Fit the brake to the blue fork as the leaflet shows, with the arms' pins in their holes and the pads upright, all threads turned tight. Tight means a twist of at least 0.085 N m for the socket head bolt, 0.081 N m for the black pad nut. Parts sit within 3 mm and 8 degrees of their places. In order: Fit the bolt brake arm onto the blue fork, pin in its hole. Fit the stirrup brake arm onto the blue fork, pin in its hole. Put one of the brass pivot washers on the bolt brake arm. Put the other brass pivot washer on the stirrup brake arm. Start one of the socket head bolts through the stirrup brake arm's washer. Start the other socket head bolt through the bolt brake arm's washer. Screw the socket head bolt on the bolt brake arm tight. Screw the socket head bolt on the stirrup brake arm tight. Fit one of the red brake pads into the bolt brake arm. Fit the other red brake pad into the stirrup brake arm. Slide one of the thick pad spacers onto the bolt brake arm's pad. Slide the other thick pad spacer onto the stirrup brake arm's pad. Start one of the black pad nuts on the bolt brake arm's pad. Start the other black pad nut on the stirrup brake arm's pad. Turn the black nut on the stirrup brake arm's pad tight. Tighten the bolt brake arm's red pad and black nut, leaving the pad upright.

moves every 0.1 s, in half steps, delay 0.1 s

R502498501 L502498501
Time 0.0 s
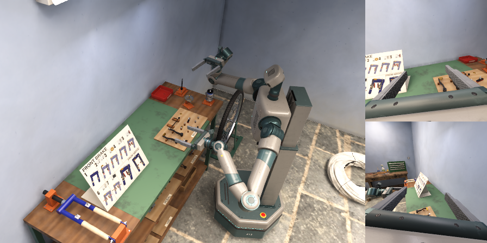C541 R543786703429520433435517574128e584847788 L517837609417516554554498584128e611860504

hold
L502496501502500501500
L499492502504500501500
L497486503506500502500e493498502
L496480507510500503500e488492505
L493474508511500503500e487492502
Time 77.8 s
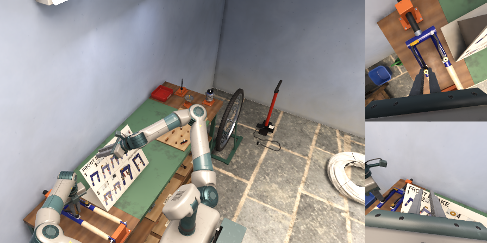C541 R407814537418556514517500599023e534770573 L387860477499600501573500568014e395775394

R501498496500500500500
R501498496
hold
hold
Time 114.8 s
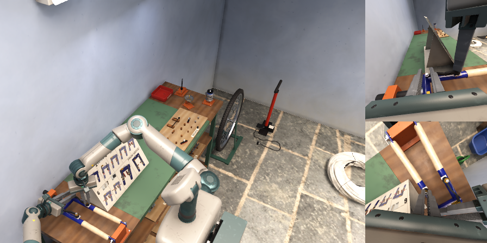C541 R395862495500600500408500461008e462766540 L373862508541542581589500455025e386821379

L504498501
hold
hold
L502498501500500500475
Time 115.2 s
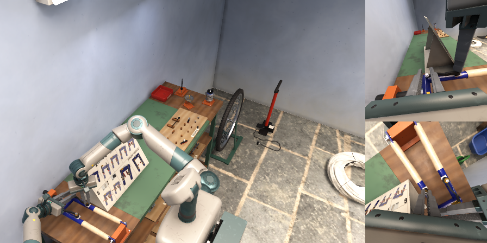C541 R395862495500600500408500461008e462766540 L373862508541542581589500455025e386821379

L502498501
hold
hold
R502502501499526502500e497494495
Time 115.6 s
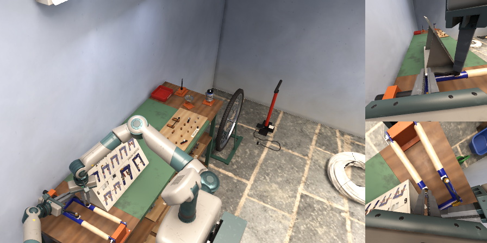C541 R395862495500600500408500461008e462766540 L373862508541542581589500455009e386821379

R502502501499570502500 L502494501
R502502501500612500500 L502492501
R504502501500634500500e494476479 L502492501
R504502501500642500500 L502494499
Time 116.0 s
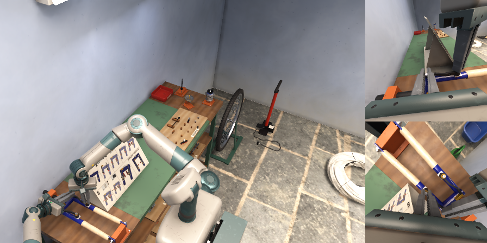C541 R395862495500600500400500492008e462763539 L373862508541542581589500455009e386820380

R504502501500644500500 L502494499
R504502501500644500500e492470470
R504502501500644500500
R504502501500642500500
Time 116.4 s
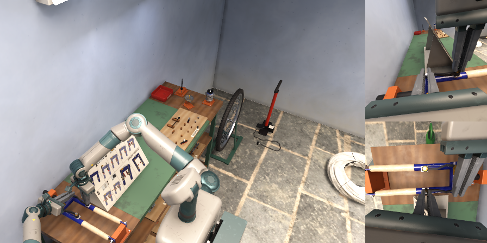C541 R395862495500600500428500569008e461758536 L373861508541542581589500455009e386820379

R504502499500642500500
R504502499501642498500e490468457
R504502499501644498500
R504502499501644498500
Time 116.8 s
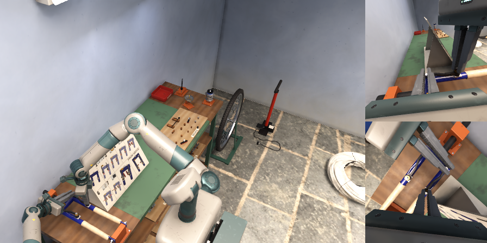C541 R395862495499600500505500600008e461751530 L373861508541542581589500455009e386820379

R504502499500644500500
R504502499500642500500e488468442
R504502499500642500500
R504502499501642498500e487480446
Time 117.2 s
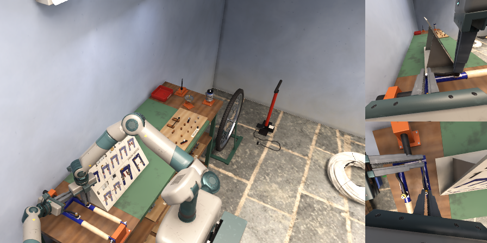C541 R395862495499600499579501562008e460744522 L373861508541542581589500455009e386820379

R504502499501642498500e489494467
R502502499501642498500e491506487
R502502499500644500500e492510498
R502502499500618500500e494512500
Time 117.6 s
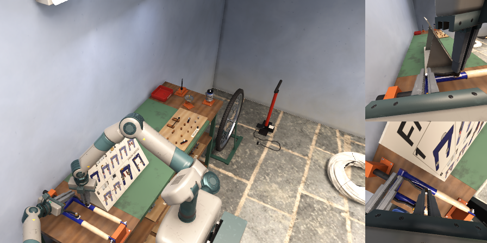C541 R395862495500600500598500482008e459740515 L373861508541542581589500455009e386820379

R502502499500572500500
hold
hold
hold
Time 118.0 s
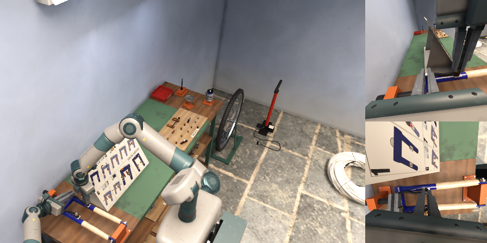C541 R395862495500600500576500435008e459740514 L373861508541542581589500455009e386820379

hold
R502502499500500500510
R502502499500500500508
hold
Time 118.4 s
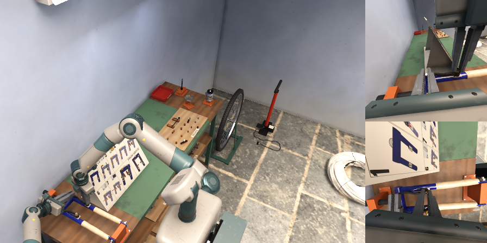C541 R396863495500600500575500434018e459740514 L373861508541542581589500455009e386820379

hold
R504498499498472499500e501526538
R505498497498426499500e506566592
R504498501498384499500e511604631
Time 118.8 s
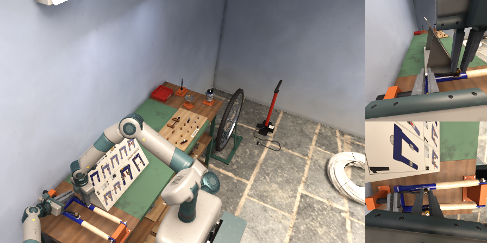C541 R396863494500600500580500441016e459741515 L373861508541542581589500455009e386820379

R501498504499362502500e509616622
R500498506499356502500
R501498502501354502500
R502498499499354502500
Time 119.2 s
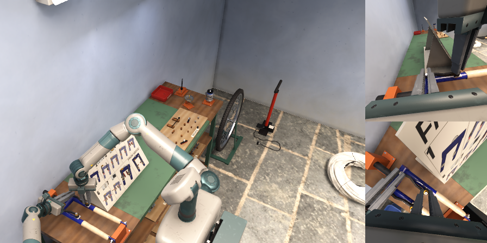C541 R396863495500600500599500517016e461757534 L373861508542542580589499454009e386820379

R502498499500354500500
R502500501500354500500
R502500501500354500500
R502498501500354500500
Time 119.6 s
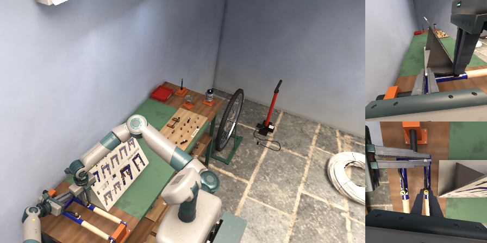C541 R395863495500600500551500586016e461764539 L373861508541542581589500455009e386820379

R504498499500354500500e498532512
R502498501499354502500
R502500499499352502500
R502498501500354500500
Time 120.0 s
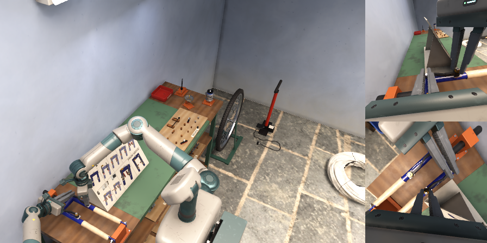C541 R395863495500600500466500594016e462769542 L373861508541542581589500455009e386820379

R502498499500356500500e498526506
R502498501500360500500
R504498501500360500500
R504500499500360500500
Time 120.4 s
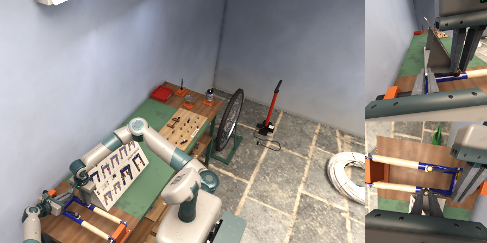C541 R395863495500600500407500536016e462773544 L373861508541542581589500455009e386820379

R502498499500360500500e496522501
R502498501500360500500
R502498501500360500500
R502500499500360500500
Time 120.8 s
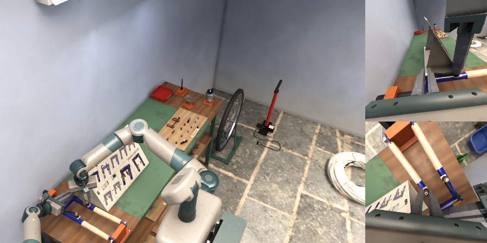C541 R395863495500600500411500455016e462777545 L373861508541542581589500455009e386820379

R502498499502360501500e496516499
R502498499502362501500
R502498499500360500500
R502498499500366500500
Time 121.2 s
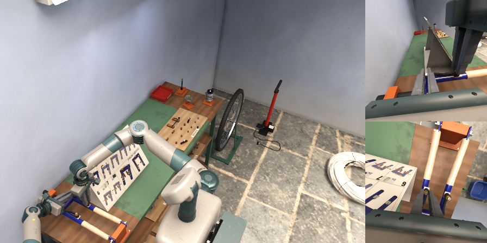C541 R395863495500600500473500404016e462779546 L373861508541542581589500455009e386820379

R502498501500402500500
hold
R504498501500482500500
hold
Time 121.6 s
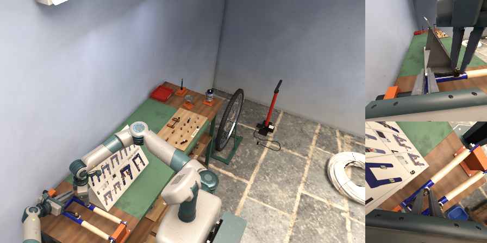C541 R395863495500600500526500403016e462782546 L373861508541542581589500455009e386820379

hold
hold
R502498499500502500484
hold
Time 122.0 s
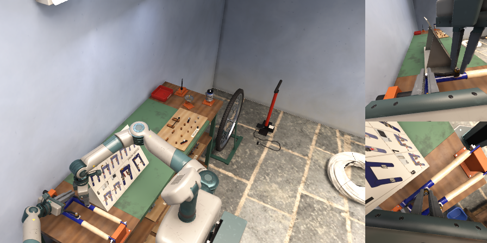C541 R396863495500600500527500404014e462782546 L373861508541542581589500455009e386820379

hold
hold
R502498499500504500500
R502498499500540500500e497494495
R502498499500586500500
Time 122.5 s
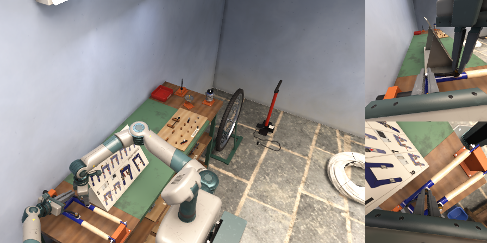C541 R396863495500600500525500403009e462782546 L373861508541542581589500455009e386820379

R502498501500622500500
R502498501500636500500
R502500501500638500500
R502500501500638500500e496486493
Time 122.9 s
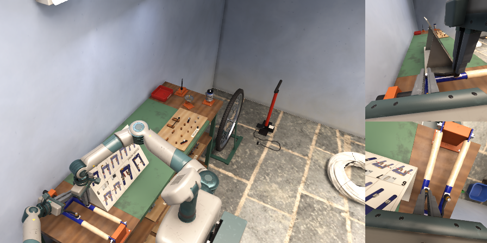C541 R396863495500600500458500409009e462780546 L373861508541542581589500455009e386820379

R502500501500638500500
R502500501500640500500
R502500501500640500500
R502500501500642500500
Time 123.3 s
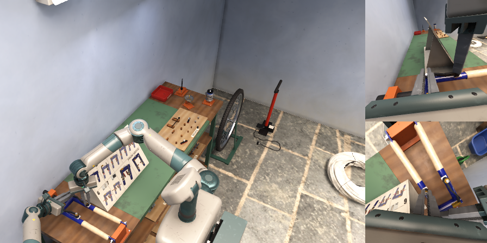C541 R395863495500600500405500470009e462777545 L373861508541542581589500455009e386820379

R504500501500644500500e495480488
R504500501500646500500
R504500501500646500500
R504500501500646500500
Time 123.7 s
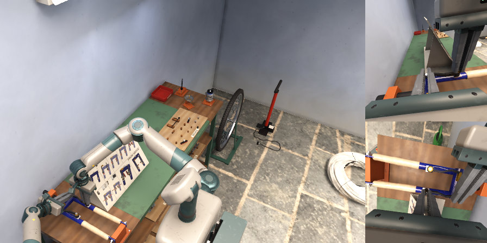C541 R395863495500600500415500553009e462773544 L373861508541542581589500455009e386820379

R504500501500646500500
R504500501500646500500e494480486
R504500499500646500500
R504500499500646500500
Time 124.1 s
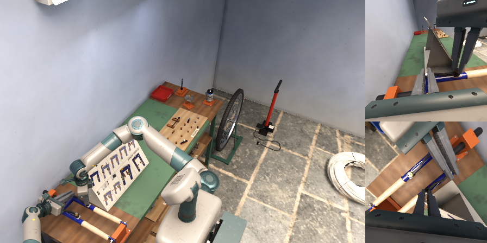C541 R395863495500600500486500599009e462770543 L373861508541542581589500455009e386820379

R504500499500646500500
R504500499498646499500e494476479
R504500499498646499500
R504500499498646499500
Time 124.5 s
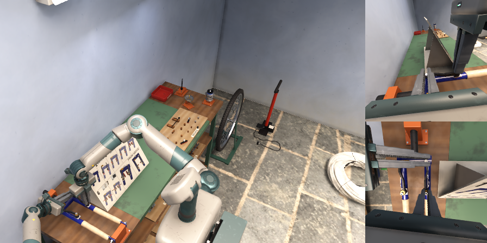C541 R395863495499600500567500574009e462765540 L373861508541542581589500455009e386820379

R504500499501646498500
R504500499501646498500
R504500499500646500500
R502500499500646500500e491468466
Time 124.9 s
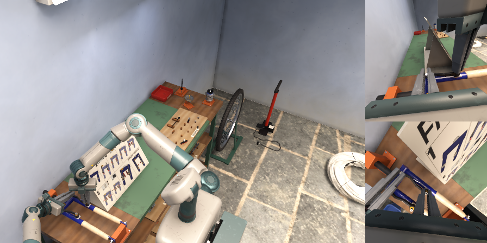C541 R395863495500600500600500497009e461759536 L373861508541542581589500455009e386820379

R502500499500620500500
R502500499500574500500
hold
hold
